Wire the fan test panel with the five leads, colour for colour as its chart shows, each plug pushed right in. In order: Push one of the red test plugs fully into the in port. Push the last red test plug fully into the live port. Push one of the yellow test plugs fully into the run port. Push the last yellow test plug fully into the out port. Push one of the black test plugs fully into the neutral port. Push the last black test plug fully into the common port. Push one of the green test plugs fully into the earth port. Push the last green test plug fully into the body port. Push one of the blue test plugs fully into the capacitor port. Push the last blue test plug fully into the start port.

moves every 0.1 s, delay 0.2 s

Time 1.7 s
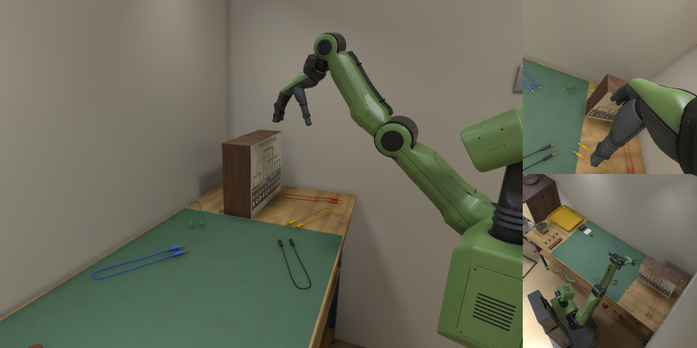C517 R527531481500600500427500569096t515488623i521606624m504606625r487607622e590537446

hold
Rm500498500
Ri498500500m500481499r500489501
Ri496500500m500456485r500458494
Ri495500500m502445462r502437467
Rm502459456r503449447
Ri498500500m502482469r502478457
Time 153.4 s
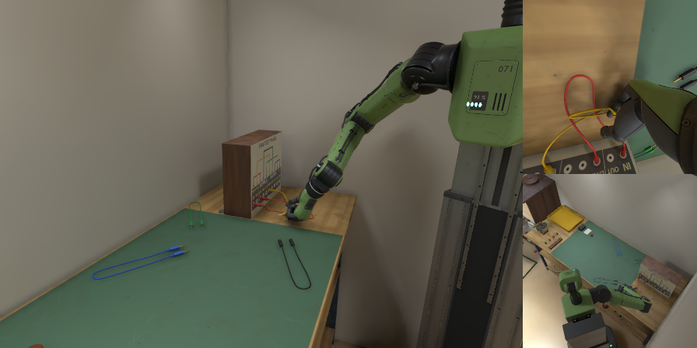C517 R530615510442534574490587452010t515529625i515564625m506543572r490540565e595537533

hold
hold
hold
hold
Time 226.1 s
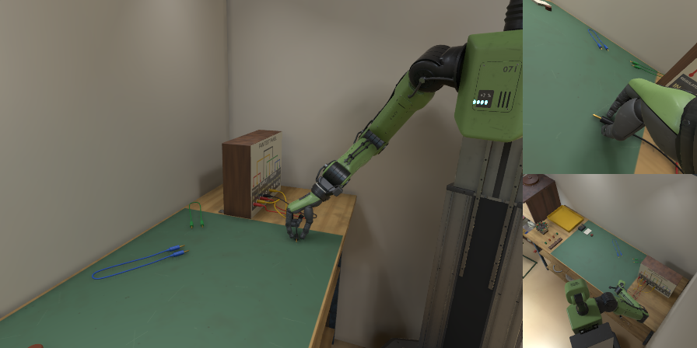C517 R533620473494599484401496514007t514532625i515564626m506543574r490540566e608556532

Rt501506500i501493500
Rt501507500i501494500
Rt501506499i500498499
R497502502t502507498i501494498m500500499
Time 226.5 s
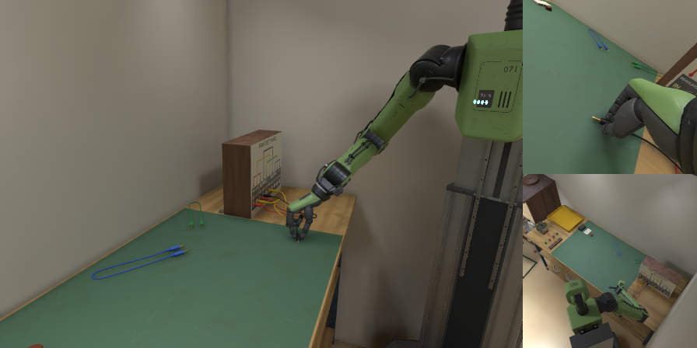C517 R534619472494599484401496514002t514534625i516557626m506543574r490540566e608556532

Rt502511496i501490496m500500497r500500497
Rt502512496i502489496
Rt502513496i502488496m500500497r500500497
Rm500500497r500500497
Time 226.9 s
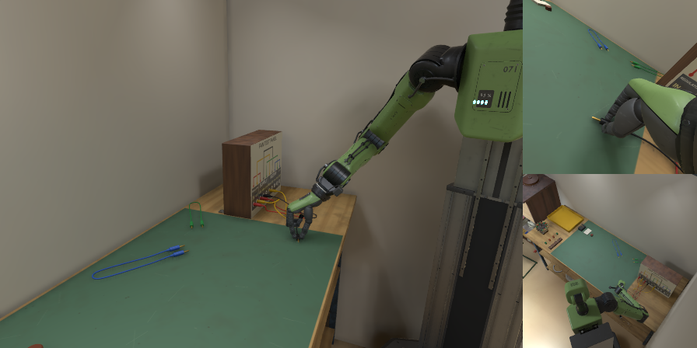C517 R534620472494599484401496514000t514535625i516556626m506544573r490540564e608556533

Rm500500497r500500497
Ri502489496m500500497r500500497
hold
R498498501m500500497r500501497
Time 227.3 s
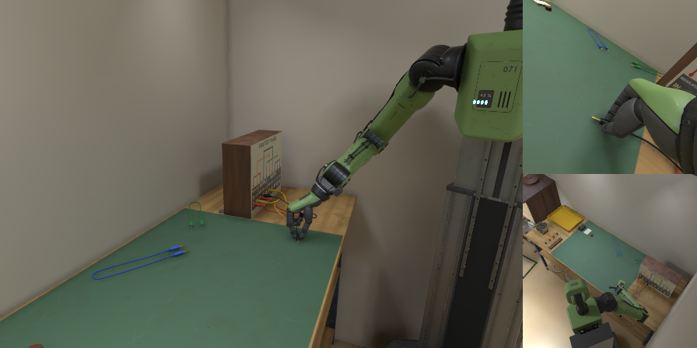C517 R533620472494599484401496514000t514535625i516556626m506544569r490540561e608556533

R498494501501501500500
R499491501500503500500m500500497r500501498
R499491501499505500500
R499494502498508499500m500501498r500501499
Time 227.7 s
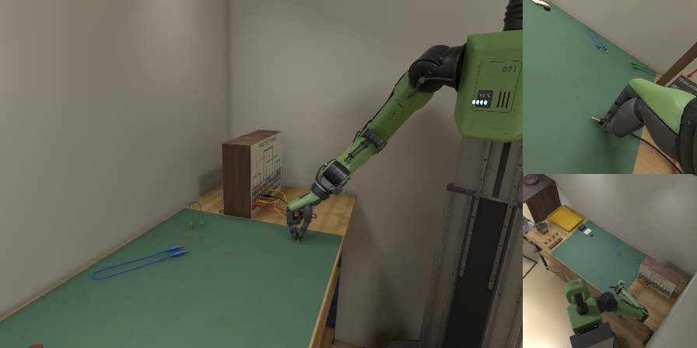C517 R533618473494599485401496515000t514536625i517555626m506544566r490541558e607555533

R498497503497512498500
R497499505496517498500
R497499506495521497500
R497499505496519498500
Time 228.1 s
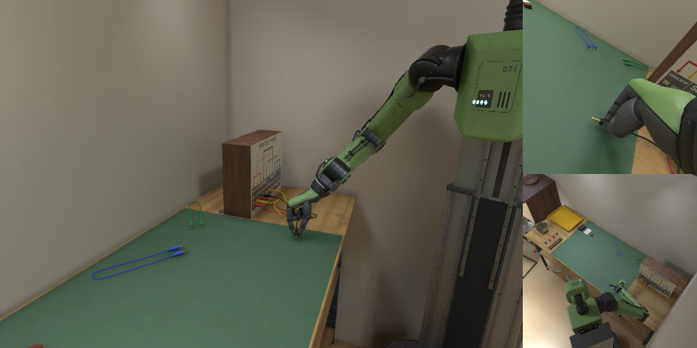C517 R532616474493598482404498529000t514536625i517555626m506545564r490542556e606555533

R498499504497515498500
R497499504498514499500
R498499505498515499500
R498499506497518499500
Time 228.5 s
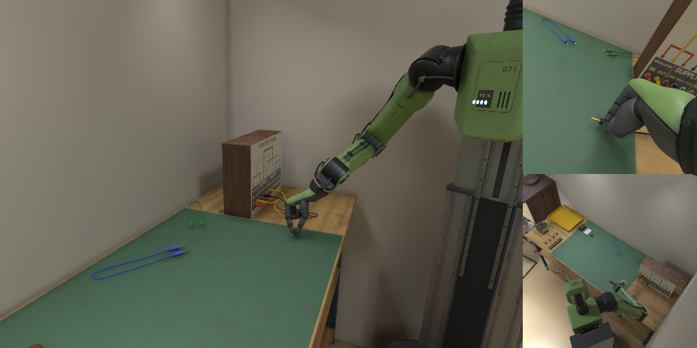C517 R531616476491597479414503552000t514536625i517555626m506545564r490542556e605557530

R498499506497519499500
R498500504498516499500
R498500503499512499500
R498500505498515500500
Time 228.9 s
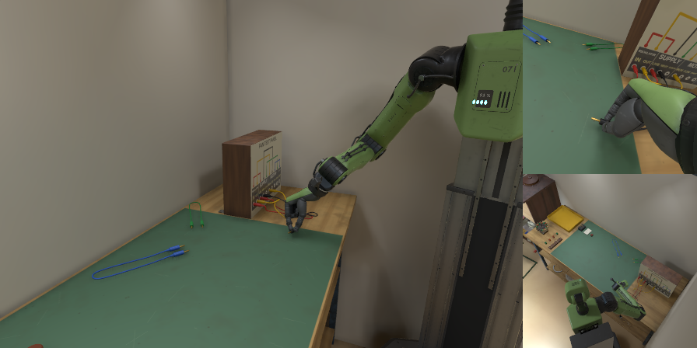C517 R530616478487597478430507571000t514536625i517555626m506545564r490542556e604560527

R498500506497521500500
R498500505498518500500
R499500503499513500500
R499501503499513500500
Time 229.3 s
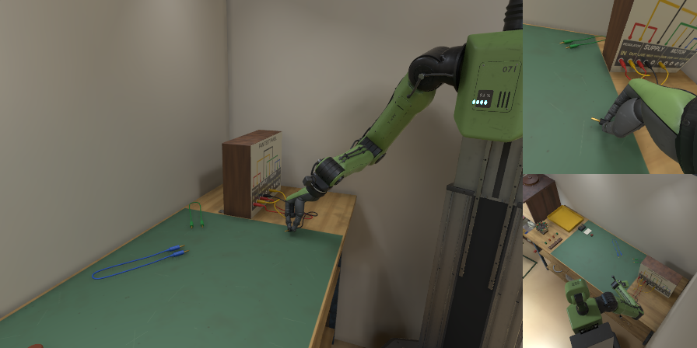C517 R529616480482596478449510586000t514536625i517555626m506545564r490542556e603562523

R499502504499517500500
R498502504499519500500
R499502504499519500500
R499502503500515500500
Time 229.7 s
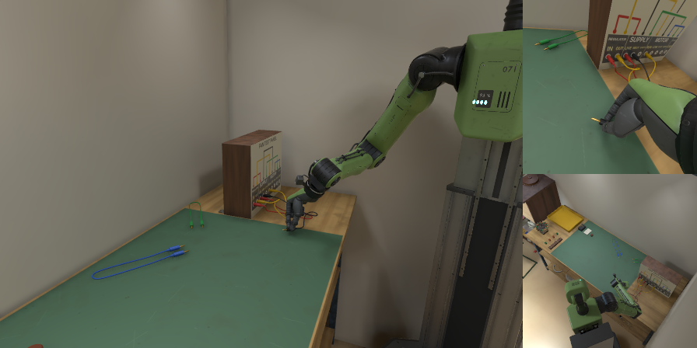C517 R529616481478596480468512594000t514537625i517555626m506545564r490542556e601565519

R499502502500512500500
R499503503500516500500
R499504503499522500500
R499505502500522501500
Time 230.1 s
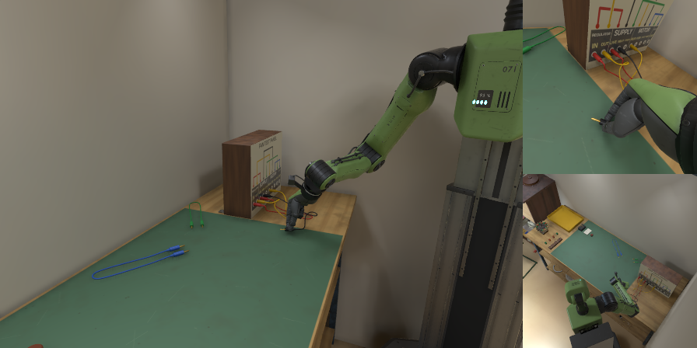C517 R528617483474595484489513598000t514537625i517555626m506545564r490542556e599567515

R500505501500518501500
R500503501500513500500
R500502501500509500500
hold
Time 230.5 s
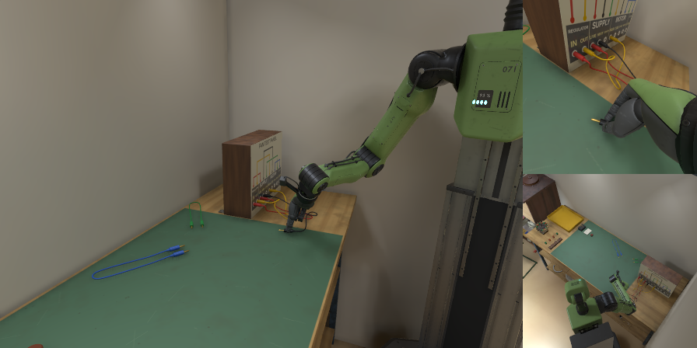C517 R528619484470595492517514598000t514537625i517555626m506545564r490542556e596569508

hold
Rt502508498i501493498m500500499r500501499
R500501501500500500500t500503499i500498499r500501500
Rt500499500i500501500m500500501r500499500
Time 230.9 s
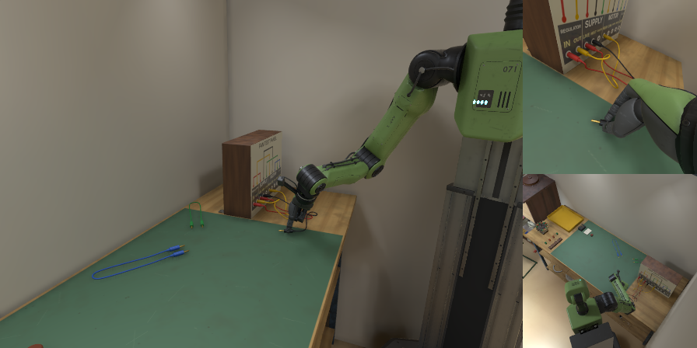C517 R528619484469595494522514596000t514537625i517555625m506545564r490542556e595570506

Rt500498500i500502500m500500501r500499501
Rt501497500i500503500
Rt500496500i499504500
R500500500t501494500i499507500m500500502r500499504
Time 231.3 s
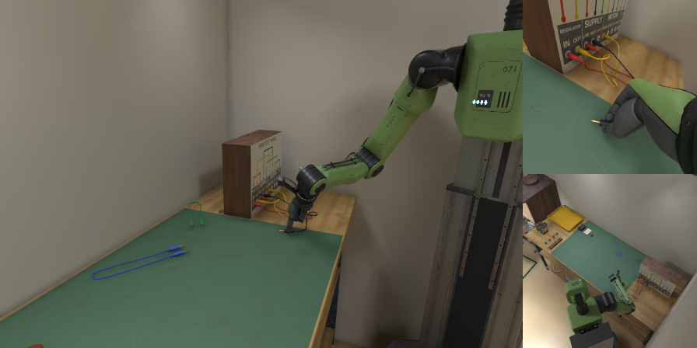C517 R528619484469595494523514596002t514534625i517557626m506545564r490542557e595570506

Rt501496500i499507500m500499507r500499505
Ri499507500m500500505r500498506
Rt501501500i499506500r500499505
Rm500500502r500500504
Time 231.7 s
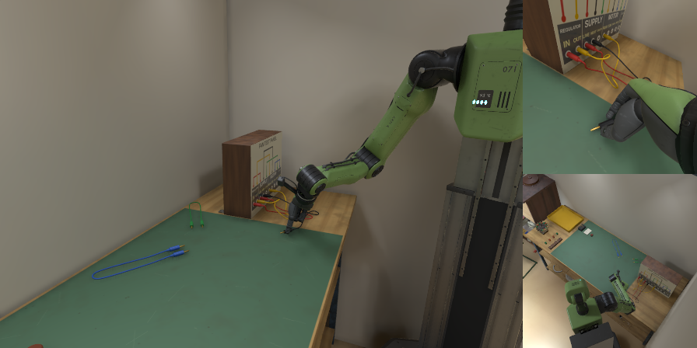C517 R528619484470595494523514596009t515529625i516562625m507544569r490541561e595570506

R500500500i498503501m500500502
R500499500
R500495500m500500502r500500501
R501491500501500501500i499501500
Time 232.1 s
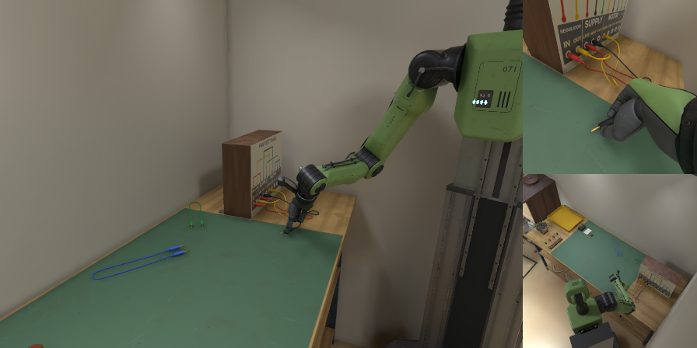C517 R528619484469595494522514596010t515530625i515566625m507544571r490541566e595570506

R501488500501499501500i500498500
R502486500501498502500m499500501
R502485500500496503500i501497500
R502485501500496504500m500499501
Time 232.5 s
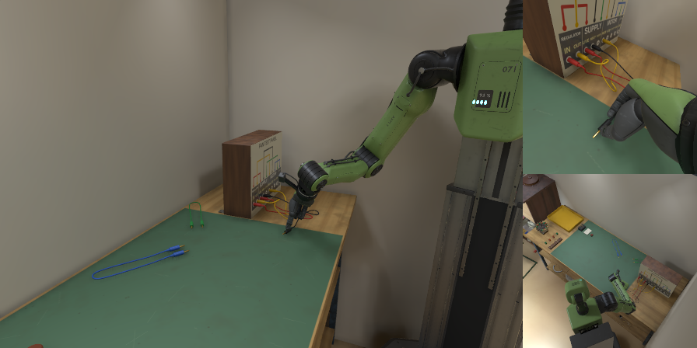C517 R528615484469595494521513597010t515530625i515566626m507544573r490541566e595569507

R502487501500496504500
R501490500500497503500
R501494500500498501500
hold
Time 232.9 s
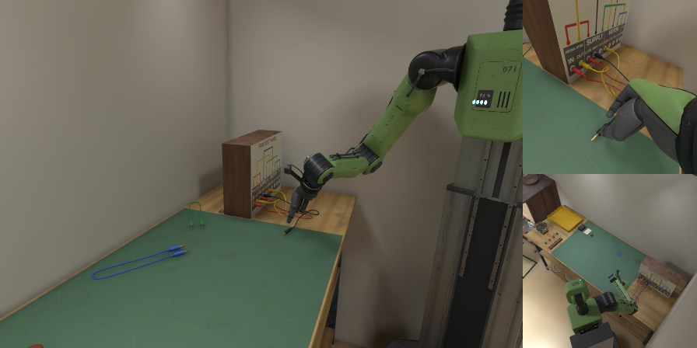C517 R529610484464593493515514598009t515530625i516564626m506543574r490541566e596567512

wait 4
R499500500
hold
hold
hold
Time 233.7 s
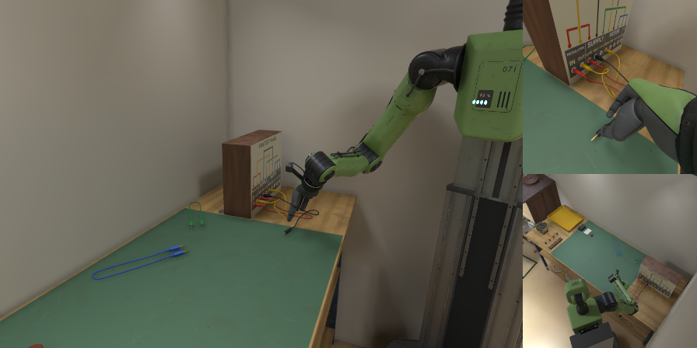C517 R529609484464593492514514598009t515530625i516564626m507543574r490541566e596567513

R496501499499495501500
R493502497499489501500
R490502496499484501500
R488502494499481502500
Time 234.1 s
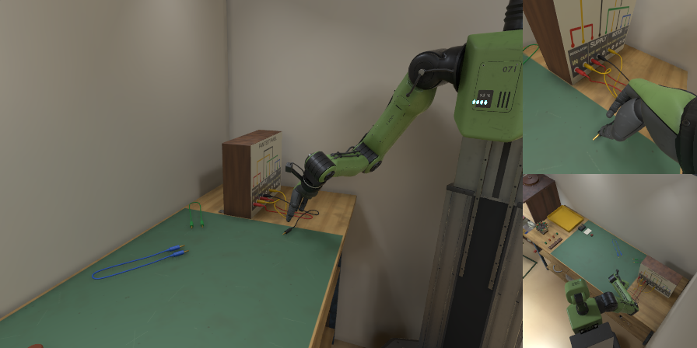C517 R527609484463592489507514599009t515530625i516564626m507543574r490541566e596566514

R487502493499479502500
R488502492500479502500
R489501491501479503500
R490500491501479503500
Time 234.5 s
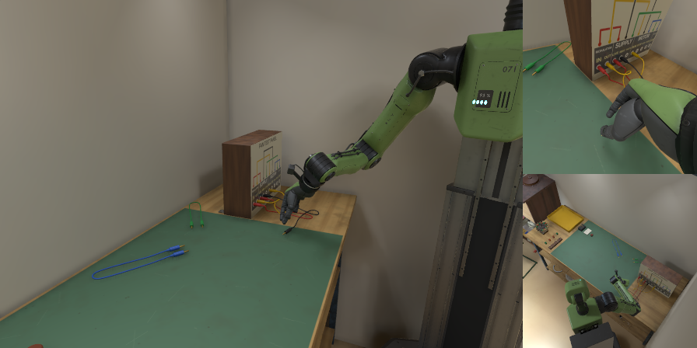C517 R522610481466592479479514597009t515530625i516564626m507543574r490541566e597564518

R492499490501478503500
R493499490501478504500
R494499489502479504500
R494498489502479504500
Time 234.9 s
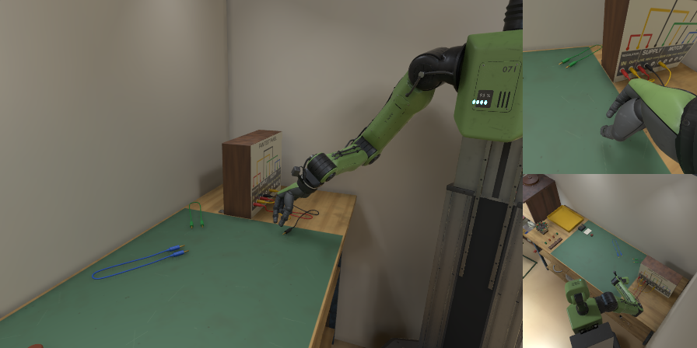C517 R519610477469591471453512588009t515530625i516564626m507543574r490541566e597562521

R494497488503476505500
R494497488504474506500
R494498489506473507500
R493499491507473507500
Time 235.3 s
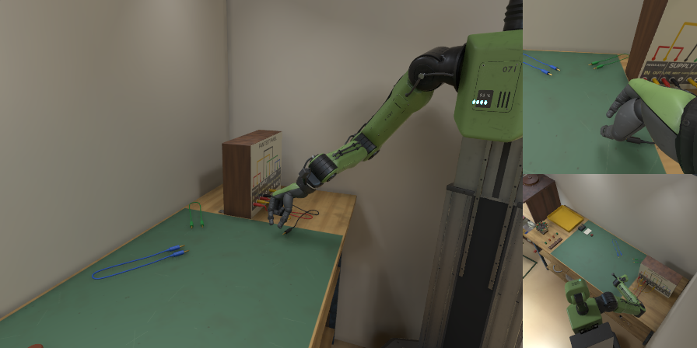C517 R516609472474590466427505568009t515530625i516564626m507543574r490541566e598559525

R491499494507474508500
R491500497508475508500
R491499498508477508500
R493499499507479508500
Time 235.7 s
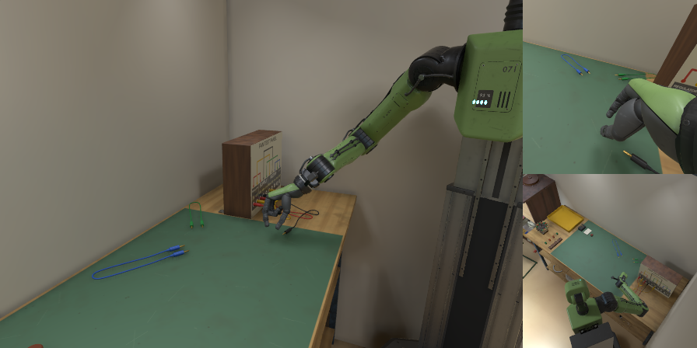C517 R513609469478591466406489532009t515530625i516564626m507543574r490541566e597554531

R493498499507479508500
R494499500508479509500
R494498500508480509500
R495498500507480509500
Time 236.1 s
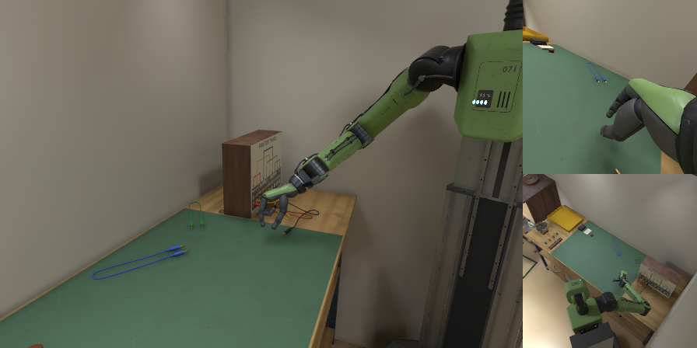C517 R510608469477592469403477505009t515530625i516564626m507543574r490541566e596550534

R496497500507480510500
R498497501507480510500
R498496501507481510500
R499495502507481511500
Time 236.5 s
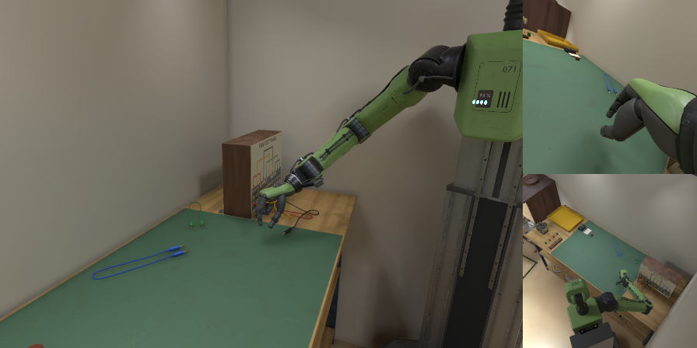C517 R508607469473592472410465474009t515530625i516564626m507543574r490541566e594546536

R499495502507481511500
R500495502507481512500
R501494502506481512500
R502494503506481512500
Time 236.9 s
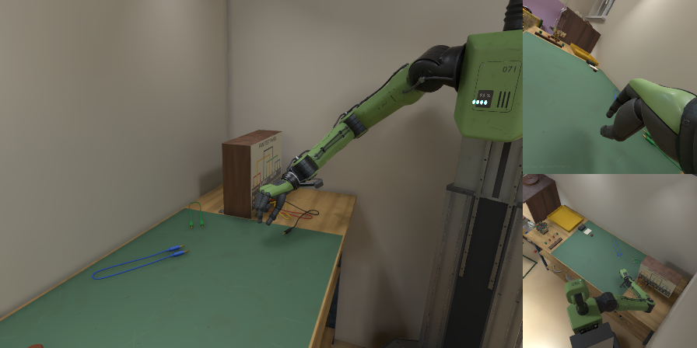C517 R507606470466590473427457447009t515530625i516564626m507543574r490541566e591542539

R503493503506481513500
R503493503505481513500
R504491504505481513500
R504491504504482513500
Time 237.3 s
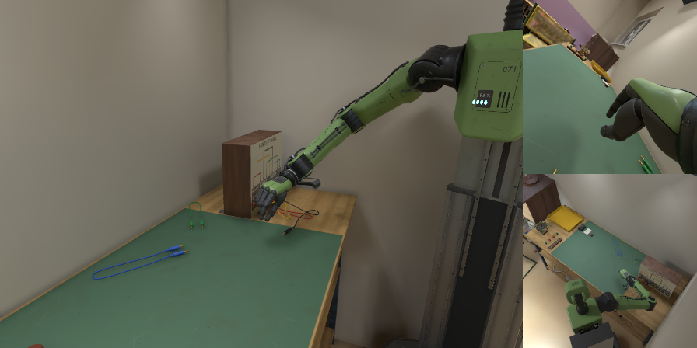C517 R508603471458586471453451427009t515530625i516564626m507543574r490541566e589537541

R505490504504482514500
R506490505503482514500
R507489506503482514500
R507489506502482514500
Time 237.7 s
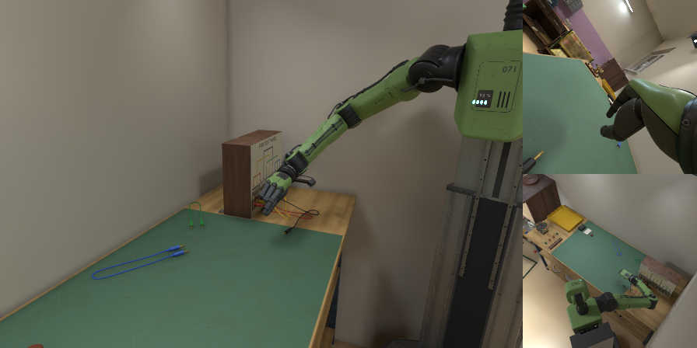C517 R509599472450579464483450415009t515530625i516564626m507543574r490541566e587533542

R508488505502482515500
R508487506501482515500
R509486506500482515500
R509485507500483515500
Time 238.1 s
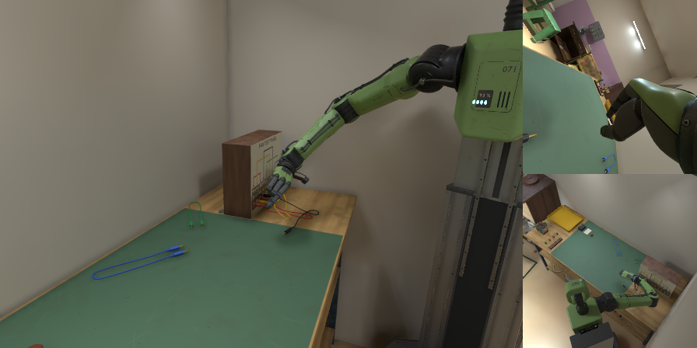C517 R513593474445568451520454414009t515530625i516564626m507543574r490541566e584527543

R510484508499483515500
R511484508498483514500
R511483509497484514500
R511483508497485513500
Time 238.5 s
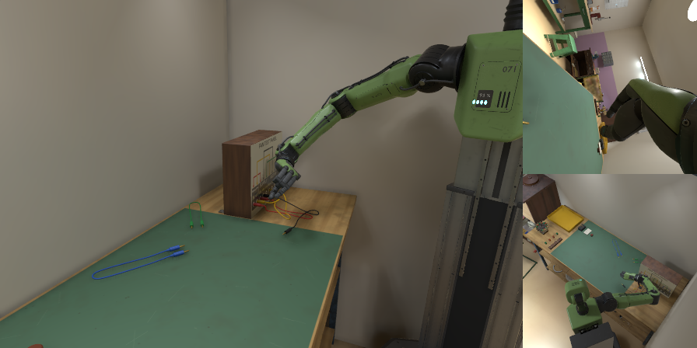C517 R516587477445557439546459421009t515530625i516564626m507543574r490541566e582523544

R509486507497487511500
R507489505498491508500
R504494503499495505500
hold
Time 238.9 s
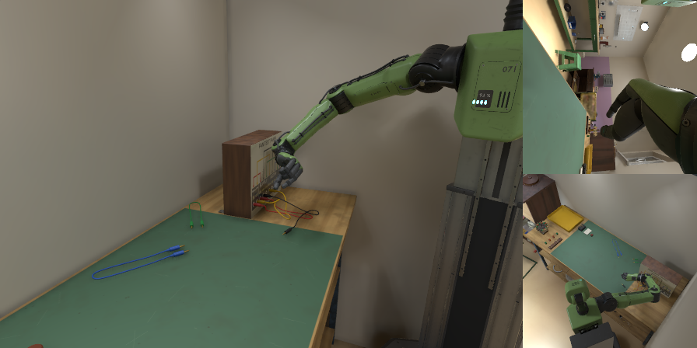C517 R520581480450545426567466434009t515530625i516564626m507543574r490541566e579519544

hold
hold
R500501500
R500507500e500507500
R500515500e500516500
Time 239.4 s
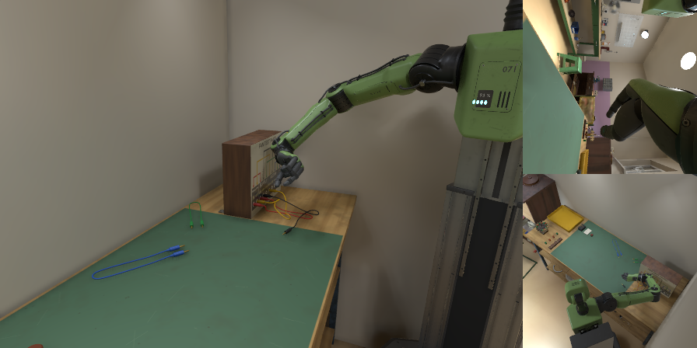C517 R521580480451543424570468436009t515530625i516564626m507543574r490541566e579518544

R500523499e501522500
R499529499e502525500
R499528500e501525500
R499527500e501525500
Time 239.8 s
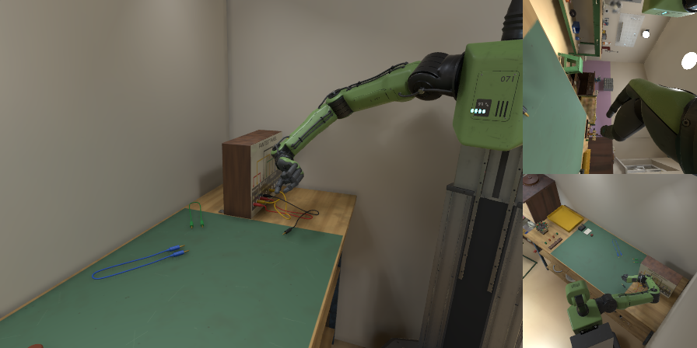C517 R521586480450543425570468436009t515530625i516564626m507543574r490541566e579523544

R499525499e500524500
R499525499e500524500
R499524500e500523500
R499523500e499523500
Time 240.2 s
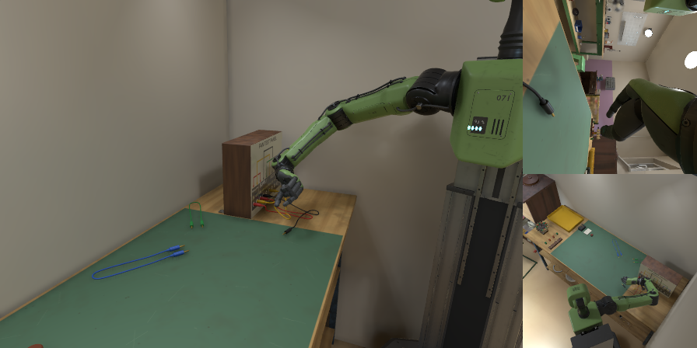C517 R521597480450543425569468435009t515530625i516564626m507543574r490541566e579534544

R499518499e498521499
R499510499e498512499
hold
R501499500
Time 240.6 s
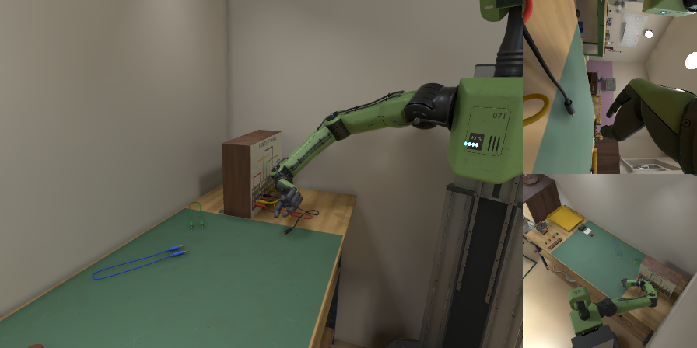C517 R521606480451543425570468436009t515530625i516564626m507543574r490541566e579544544

hold
hold
R503505502502500500500
R507510505504500499500
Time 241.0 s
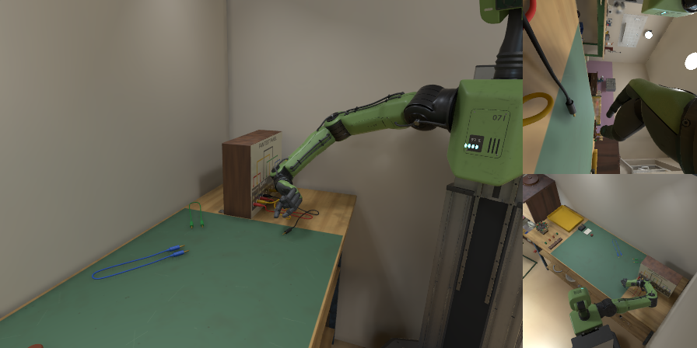C517 R521606480451543424570468436009t515530625i516564626m507543574r490541566e578544544

R511515507506500499500
R513517509508499500500
R514519510509499500500
R514519509508500500500
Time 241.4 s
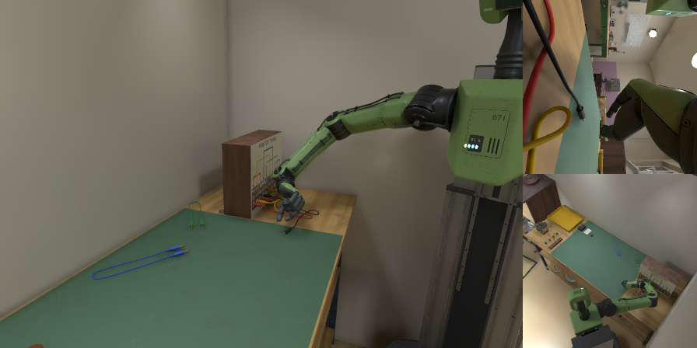C517 R524610482451548427570471434009t515530625i516564626m507543574r490541566e579543544

R510519505507501501500
R505517502507503503500
R502513500506503504500
R501508499504502503500
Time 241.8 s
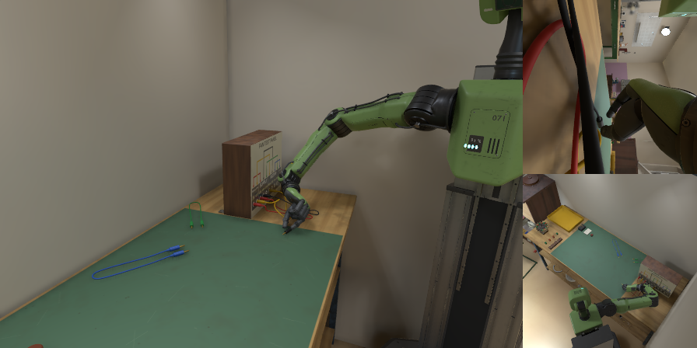C517 R529619485450555433570479431009t515530625i516564626m507543574r490541566e579541545

R500505499
hold
Rt507498500
Rt508498500i499500499
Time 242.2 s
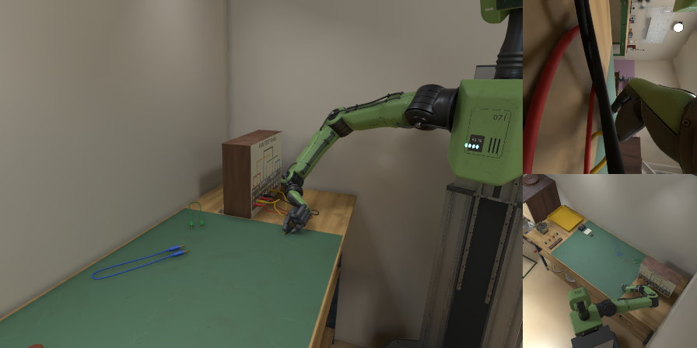C517 R529621485446556437569486429007t509531624i515564626m507543574r490541566e580541546

Rt510497500
R500498500499499499500t511497501
R500494500498498498500t512497501
R499489501497496497500t506501501i500498500
R499484502496494496500t503507499i501494499m500500498r500500497
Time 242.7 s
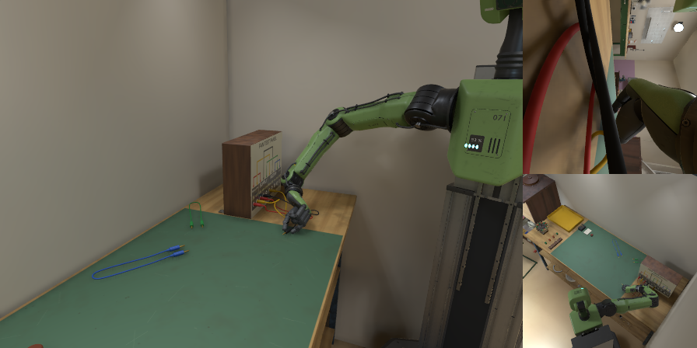C517 R529621485447556437569485429008t511530623i515563625m507543574r490541566e580541546

R499479502496492495500t499509498i501492498m500500497
R499476500496491495500t498499501i500502501m500500501r500500501
R498476500496492495500
R498477500496492496500t499494501r500500502
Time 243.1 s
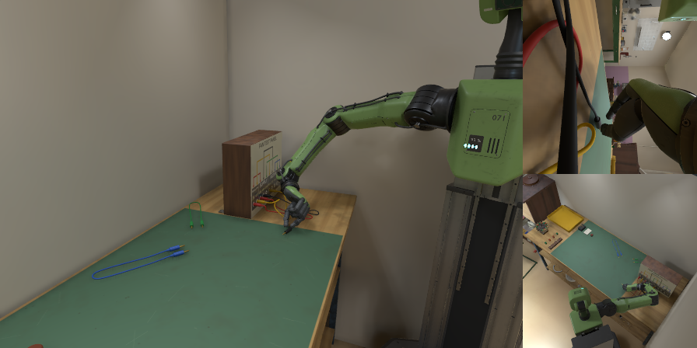C517 R529615485455555430573479436001t517535623i516558624m507543572r490541564e577538544

R499481501497493497500
R500486501498495497500
R500492500
hold
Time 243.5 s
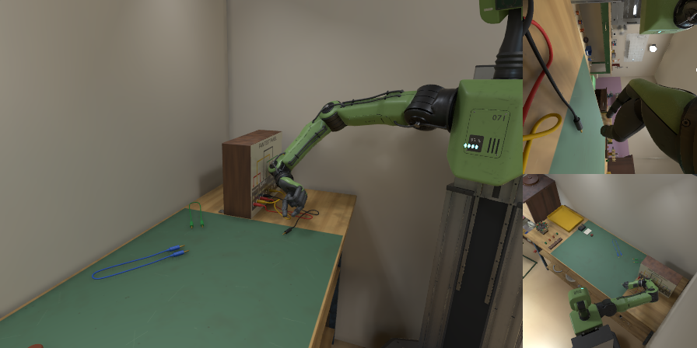C517 R528606485467554422579471446008t515530624i516563626m507543574r490540566e572534542

hold
R501500500
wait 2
R501505500500502501500
R501511500501504502500
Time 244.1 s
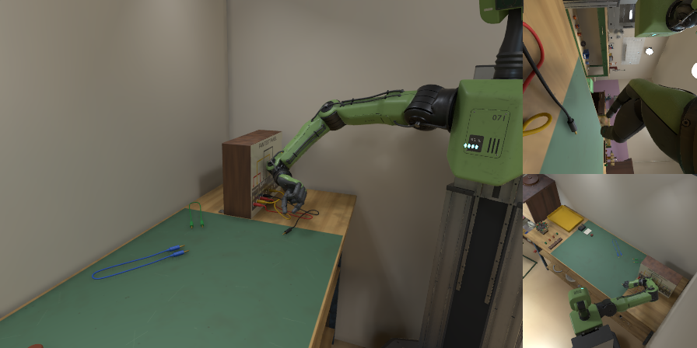C517 R528604485469554422579469447009t515530624i516563626m507543574r490540566e572534542

R502517500502507503500
R501521499503509503500
R502523499503510503500
R502523500504509504500
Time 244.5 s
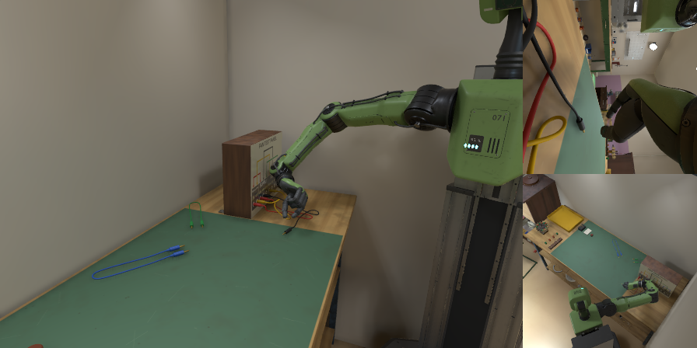C517 R529609486462554425576472442009t515530624i516563626m507543574r490540566e574536543

R502521500505508504500
R501518499505506505500
R500513498504504504500
R500509498503503503500
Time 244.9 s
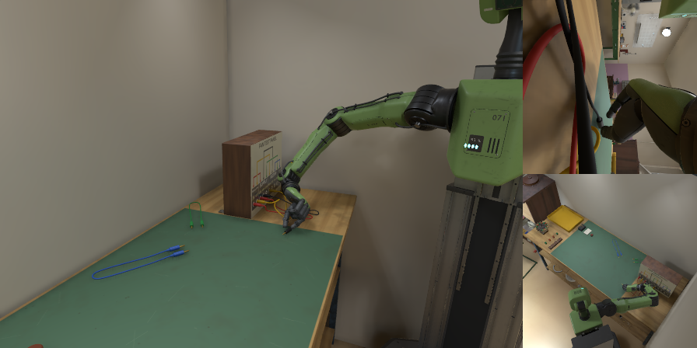C517 R529619486449556434569481431009t515530624i516563626m507543574r490540566e580541545

hold
R500503500501500500500t505499501
Rt507498502
Rt508498502i500501500
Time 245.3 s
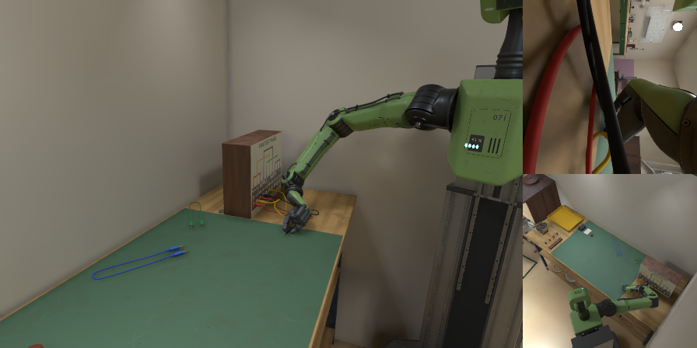C517 R529621485446556437568485428007t510531623i515563626m507543574r490540566e580541546

Rt507502501i500495499
Rt506505501i501494500
R499501500500500499500
Rt506506500i501493499
Rt505508500i501491499
